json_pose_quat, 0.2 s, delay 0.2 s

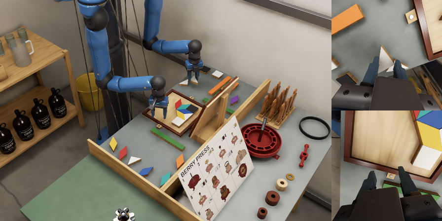R 370 -121 61, 0 1 -100, 88 47 1, 53. L 330 240 72, 0 1 -100, -60 -80 -1, 36. Base. Camera 1226 -1112 1349, -46 56 -69, 77 64 0
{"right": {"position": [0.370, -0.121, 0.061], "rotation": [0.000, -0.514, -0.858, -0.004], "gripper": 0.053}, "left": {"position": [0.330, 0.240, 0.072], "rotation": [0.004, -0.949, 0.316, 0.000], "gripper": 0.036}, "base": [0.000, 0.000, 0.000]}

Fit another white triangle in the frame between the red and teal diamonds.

{"right": {"position": [0.374, -0.222, 0.060], "rotation": [-0.001, -0.587, -0.810, -0.001]}, "left": {"position": [0.353, 0.178, 0.071], "rotation": [0.000, -0.980, 0.197, 0.002], "gripper": 0.026}}
